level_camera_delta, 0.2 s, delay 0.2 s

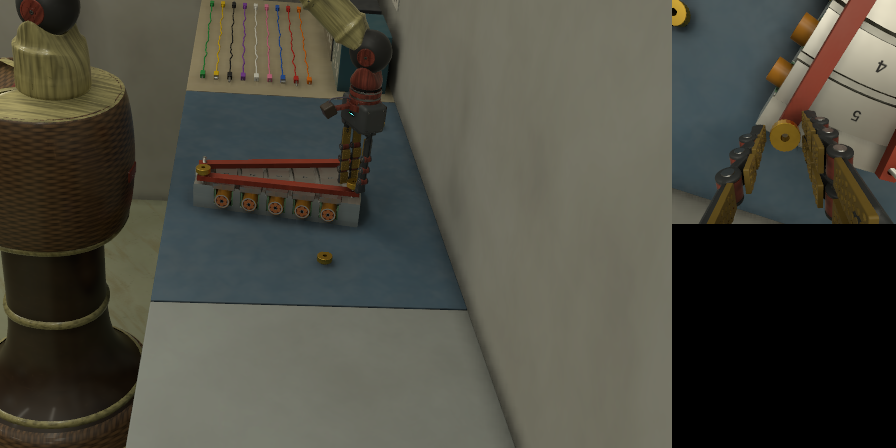R 120 834 1578, 0 100 0, -49 0 87, 36. Base. Camera 935, 5 51 86, 100 -10 0

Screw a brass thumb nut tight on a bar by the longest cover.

R500500500501395499500 B500500500
